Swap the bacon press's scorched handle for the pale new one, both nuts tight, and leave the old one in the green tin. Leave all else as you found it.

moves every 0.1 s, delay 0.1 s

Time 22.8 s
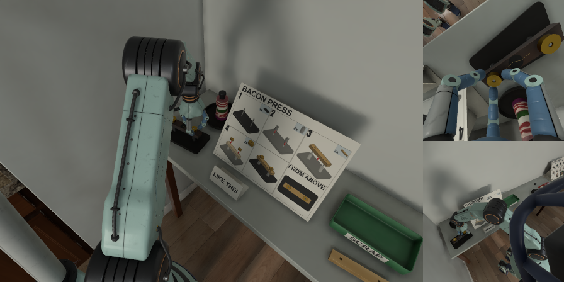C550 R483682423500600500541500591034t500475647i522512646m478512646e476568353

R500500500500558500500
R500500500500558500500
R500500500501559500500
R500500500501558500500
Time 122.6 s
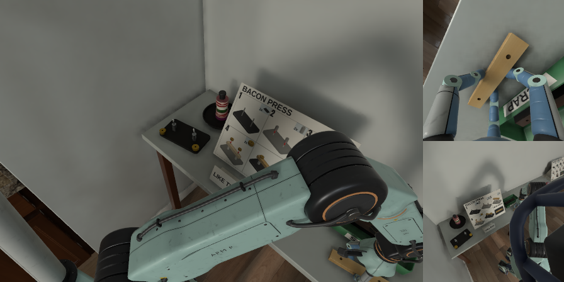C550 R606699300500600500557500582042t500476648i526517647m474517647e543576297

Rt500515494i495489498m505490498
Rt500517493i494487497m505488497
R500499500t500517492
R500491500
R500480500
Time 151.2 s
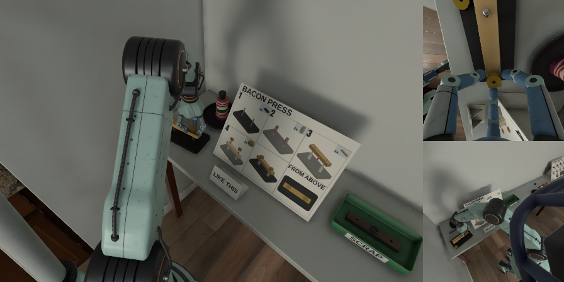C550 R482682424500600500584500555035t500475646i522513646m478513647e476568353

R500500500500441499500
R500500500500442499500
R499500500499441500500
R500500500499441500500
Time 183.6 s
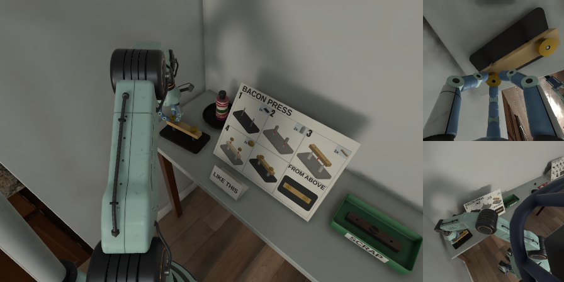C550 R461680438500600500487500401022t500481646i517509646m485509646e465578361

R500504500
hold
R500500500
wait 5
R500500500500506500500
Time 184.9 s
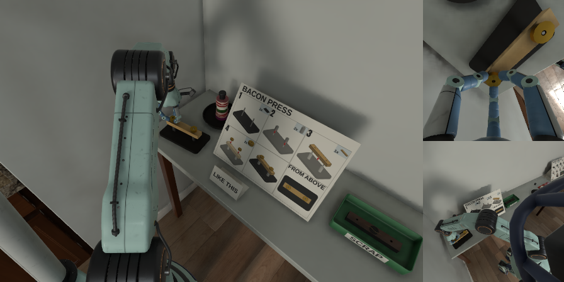C550 R461682438500600500443500418022t500481646i517509646m484509646e465579361

R500500500500558500500
R500500500500559500500
R500500500500559500500
R500500500500559500500
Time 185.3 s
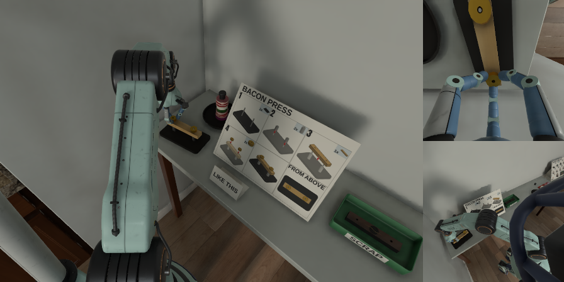C550 R461682438500600500400500492022t500480646i517509646m484509646e465579361

R500500500500559500500
R500500499500559500500
R500500499500558500500
R500500499500559500500
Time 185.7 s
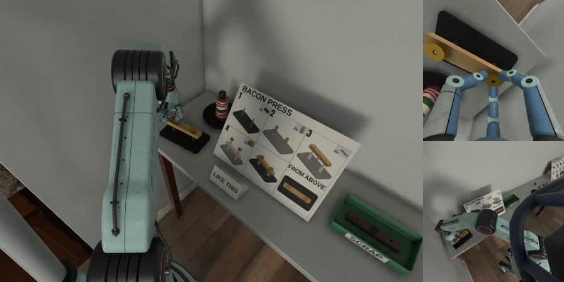C550 R461682438500600500424500565022t500481646i517509646m484509646e465579361

R500500499500558500500
R500500499500559500500
R500500499500559500500
R500500499500560500500
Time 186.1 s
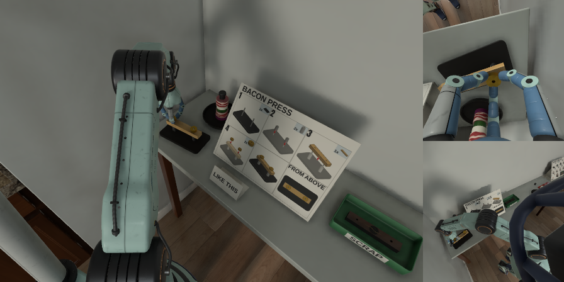C550 R461682438500600500502500600022t500481646i517509646m484509646e465579361

R500500499500559500500
R499500500500558500500
R499500500500559500500
R499500499500559500500
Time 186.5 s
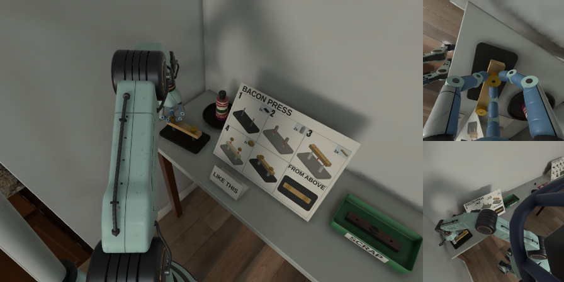C550 R461682438500600499579500561022t500481646i517509646m484509646e465579361

R499500500501559500500
R499500500501558500500
R499500500500559500500
R500500500500559500500
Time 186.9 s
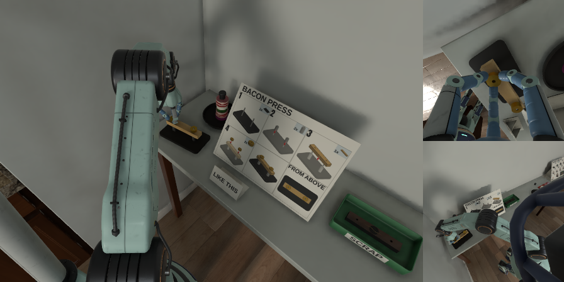C550 R461682438500600500594500466022t500481646i517509646m484509646e465579361

R499500500500559500500
R499500500500559500500
R500500500500556500500
R500500500500535500500
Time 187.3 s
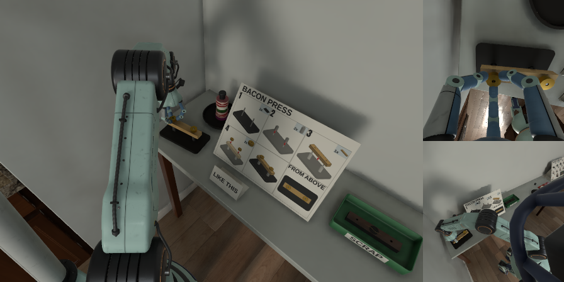C550 R461682438500600500534500406022t500481646i517509646m484509646e465579361

hold
hold
hold
Rt500505498i493496497m506496497
R500501500500497500500t500499500i499500500m501500500
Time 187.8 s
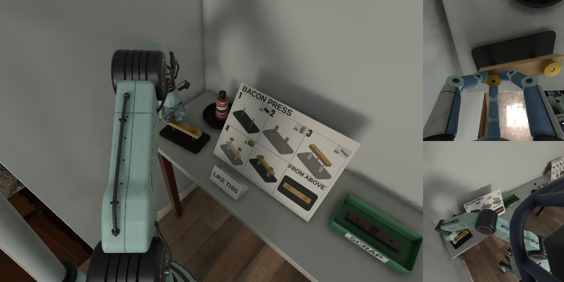C550 R461682438500600500524500403022t500481646i517509646m484509646e465579361

R500501500500491500500t500498500i502501500m498501500
R500500500500482500500t500496500i504502500m496502500
R500500500500465500500
R500500500500450500500t500498500
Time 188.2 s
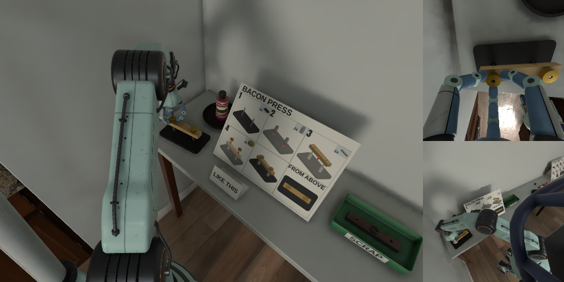C550 R461682438500600500552500415029t500477646i520511646m481510646e465579361

R500500500500443500500t500499500m497502500
R500500500500442500500t500499500i501501500
R500500500500442500500
R500500500500442500500
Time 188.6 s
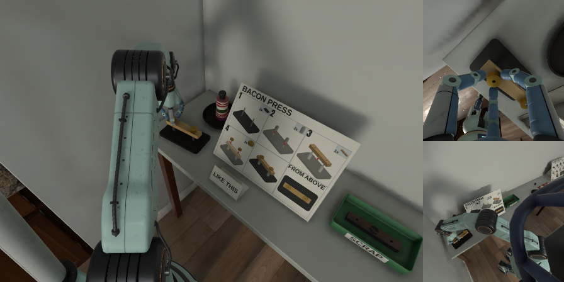C550 R461682438500600500597500474033t500476646i521512646m479512646e465579361

R500500500500441500500
R500500500500441500500
R500500500500442500500
R500500500500441500500
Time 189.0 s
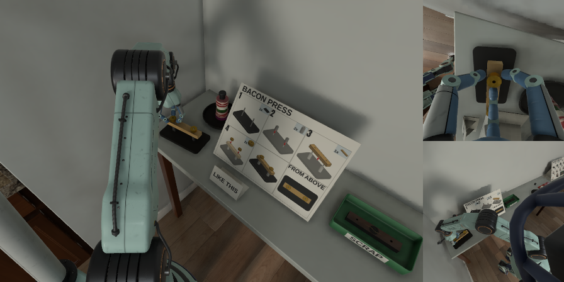C550 R461682438500600500574500568034t500475646i522512646m478512646e465578361

R500500501500441500500
R500500501500441500500t500499500
R500500500499442500500
R500500500499442500500
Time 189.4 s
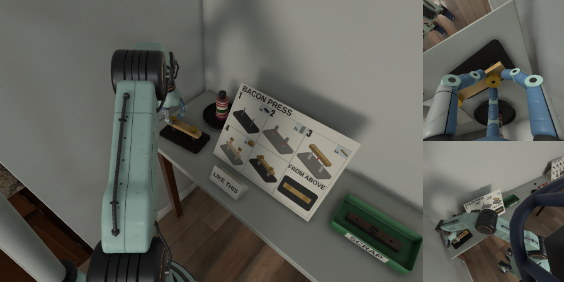C550 R461682438500600500505500600034t500475646i522512646m478512646e465578361

R500500500500441500500
R500500500500442500500
R500500500500442500500
R500500500500442500500
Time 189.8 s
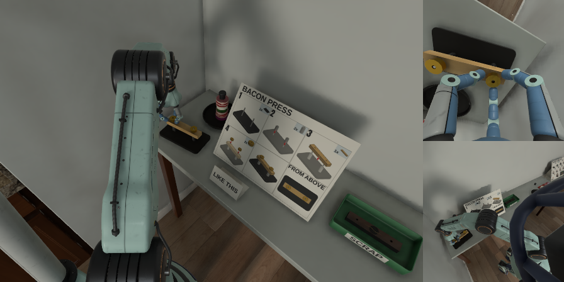C550 R461682438500600500426500567035t500474646i522512646m478512646e465579361

R500500499500441500500
R500500499500442500500
R500500500500442500500
R500499501500442500500
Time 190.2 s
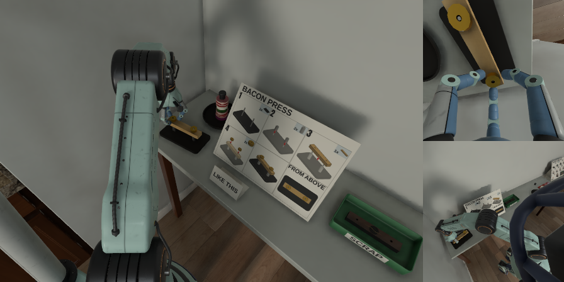C550 R461682438500600500403500474035t500474646i522512646m478512646e465579361

R500500500500441500500
R500500500500441500500
R500500500500442500500
R500500500500445500500
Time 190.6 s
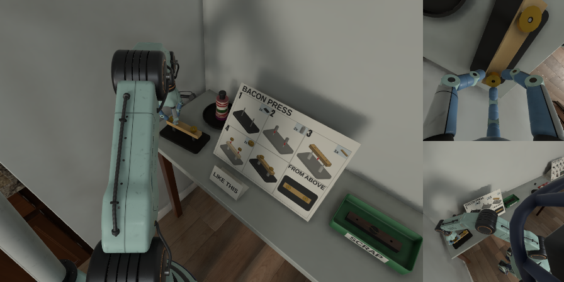C550 R461682438500600499460499408035t500474646i522512646m478512646e465579361

R500500500500466500500
hold
hold
hold
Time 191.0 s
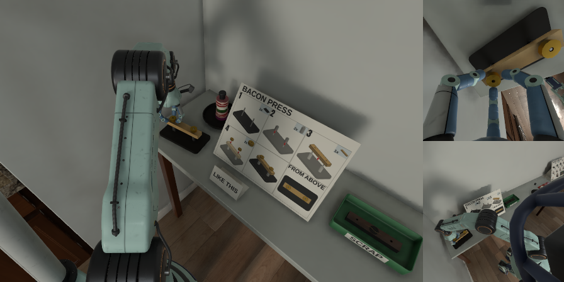C550 R461682438500600499489499401035t500474646i522512646m478512646e465579361

Rt500510500i492495500m509495500
R500501500501501500500t500502500i497498499m504498499
Rt500503500i497499500m503498500
R500500500500502500500t500501500i499500500m501500500
R500500500500508500500t500506499i494497498m507496498
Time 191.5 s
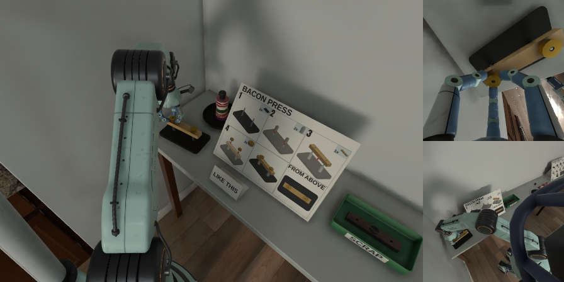C550 R461682438500600500487500401026t500479646i519511646m482510647e465578361

R500500500500516500500t500509497i488494495m512493495
R500500500500533500500i490495496m510494495
R500500500500550500500
R500500500500557500500i490495495
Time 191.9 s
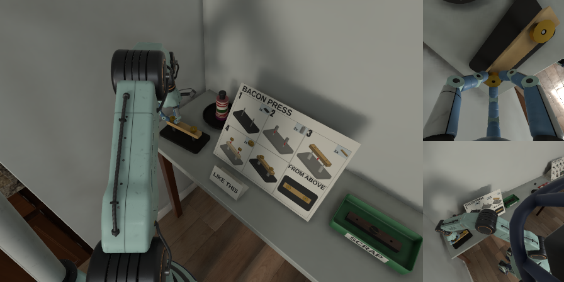C550 R461682438500600500452500413023t500481646i518509646m484509646e465578361

R500500500500559500500t500508496i488494494m511494494
R500500500500559500500t500510496i487494494m512493494
R500500499500560500500i486494494
R500500499500559500500
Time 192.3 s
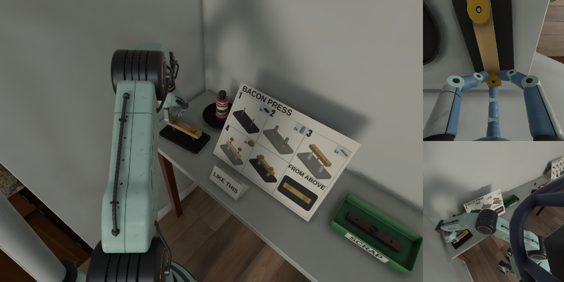C550 R461682438500600500400500494022t500481646i517509646m484509646e465578361

R500499500500558500500i487494494
R500500500500558500500
R500500500500559501500
R500500500500560501500
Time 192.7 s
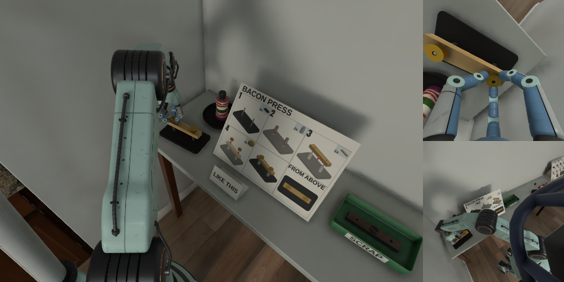C550 R461682438500600500424500565022t500481646i517509646m484509646e465579361

R500500500500559500500
R499500500500559500500
R499500500500559500500
R500500500500559500500
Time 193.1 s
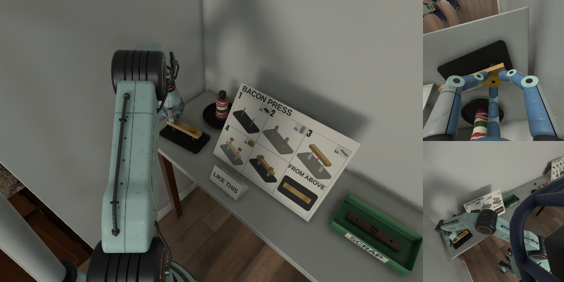C550 R461682438500600500515500599022t500481646i517509646m484509646e465579361

R500500500500558500500
R500500500500558500500
R500500500501559500500
R500500500501559500500
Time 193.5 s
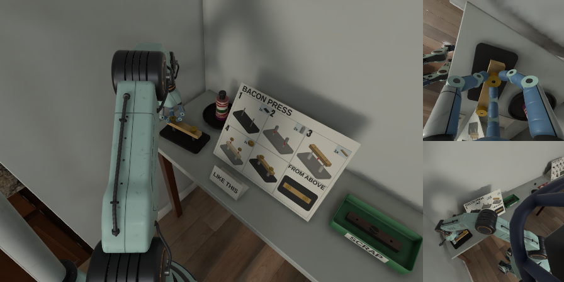C550 R461682438500600500580500560022t500481646i517509646m484509646e465579361

R499500500500559500500
R500500500500559500500m513492493
R500500500500559500500
R500500500500559500500
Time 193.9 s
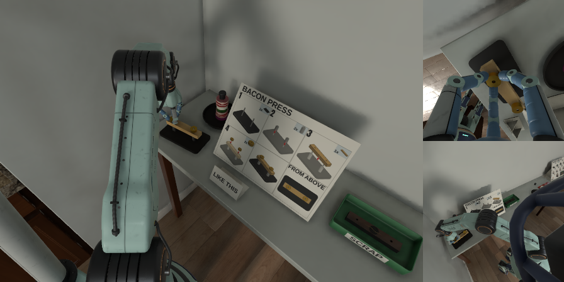C550 R461682438500600500594500465022t500481646i517509646m484509646e465579361

R500500500500559500500
R500500500500559500500
R500500500500555500500
R500500500500534500500
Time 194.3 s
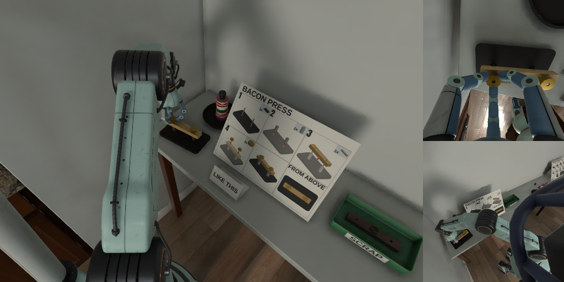C550 R461682438500600500543500410022t500481646i517509646m484509646e465579361

R500500500500513500500
Ri486495493
hold
Rt500507496i490496495m510494495
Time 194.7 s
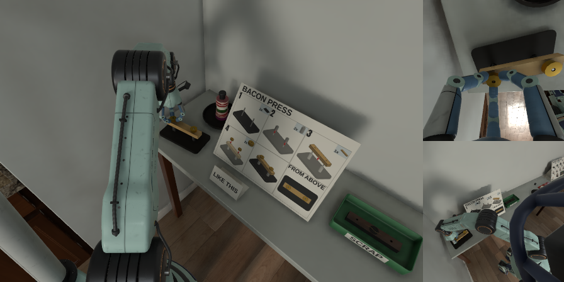C550 R461682438500600500523500403022t500481646i517510646m484509646e465579361

R500500500500499500500t500502499i497498499m503498499
R500500499500497500500t500499500i501500500m499501500
R500499500500491500500t500497500i503501500m497502500
R500500500500482500500t500496500i504502500m496503500
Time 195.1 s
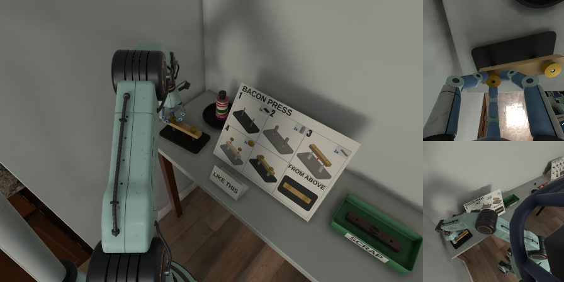C550 R461682438500600500529500404026t500479646i519510646m482510647e465579361

R500500500500465500500
R500500500500449500500t500497500i502501500
R500500500500443500500i501501500
R500500500500442500500m499501500
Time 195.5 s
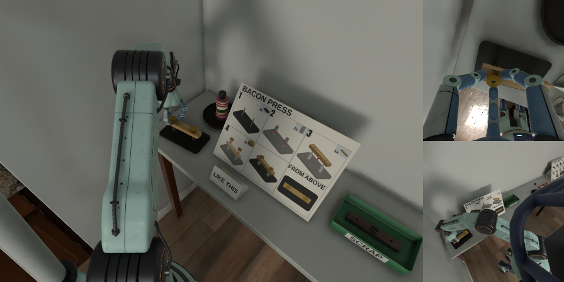C550 R461682438500600500583500444033t500476646i521512646m479512647e465579361

R500500500500442500500t500499500
R500500500500441500500
R500500500500441500500
R500500500500441500500
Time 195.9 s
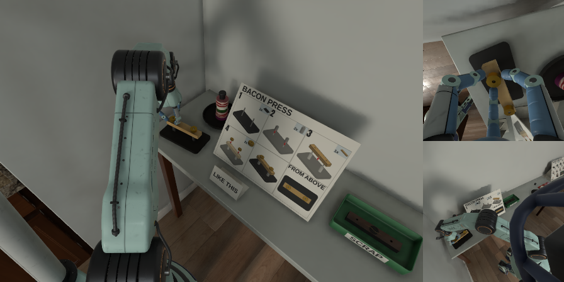C550 R461682438500600500596500529034t500475646i522512646m478513647e465579361

R500500500500441500500
R500500500500441500500
R500500500500442500500
R500500500500442500500
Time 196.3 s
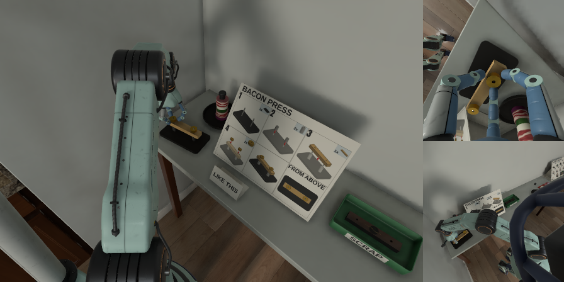C550 R461682438500600500537500593034t500475646i522512646m478513647e465578361

R500500500500442500500
R500500500500442500500
R500500500500442500500
R500500500500441500500
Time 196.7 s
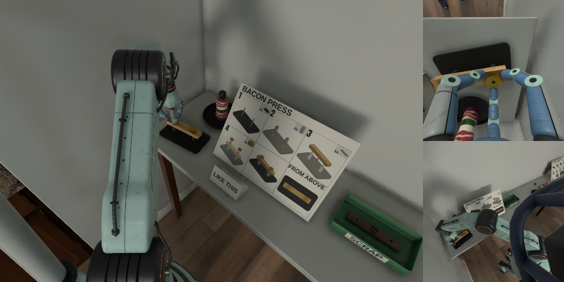C550 R461682438500600500452499588034t500475646i522512646m478513647e465578361

R500500500500441499500
R500500500500441499500
R500500500499442500500
R500500500499442500500
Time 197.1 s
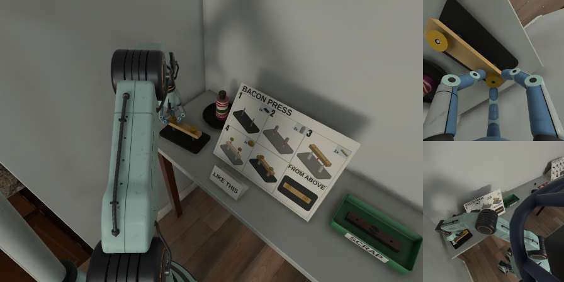C550 R461682438500600500404500528034t500475646i522512646m478513647e465578361

R500500500500442500500
R500500500500441500500
R500500500500441500500
R500500500500442500500
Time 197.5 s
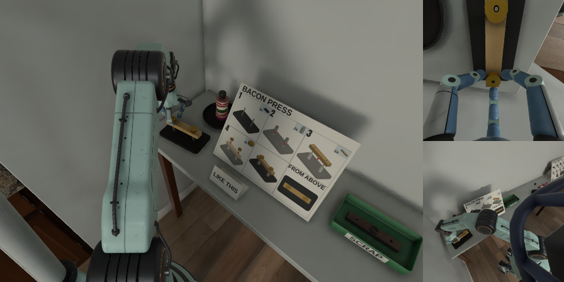C550 R461682438500600500424500435034t500475646i522512646m478513647e465579361

R500500500500441500500
R500500500500446500500
R500500500500467500500
R500500500500488500500
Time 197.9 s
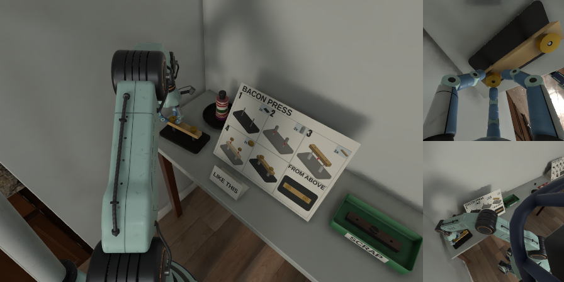C550 R461682438500600500487500401034t500475646i522512646m478513647e465579361

hold
hold
Rt500505500i496498500m504497500
R500500500500501500500t500510500i492495500
Rt500507500i495497500m504497500
